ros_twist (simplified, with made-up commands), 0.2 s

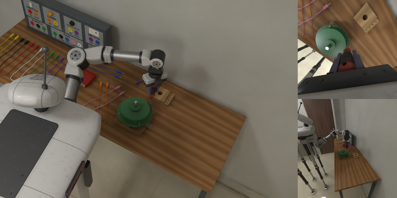R 653 -284 216, 0 1 -100, 73 -69 -1, 32. Base. Camera -461 -525 1569, 61 14 -78, 32 -94 8

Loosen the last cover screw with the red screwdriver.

twist: {linear: {x: -0.002, y: -0.001, z: 0.000}, angular: {x: 0.02, y: -0.04, z: 2.26}}
gripper: {position: 0.000}
cmd_vel: {linear: {x: 0.000, y: 0.000}, angular: {z: 0.00}}
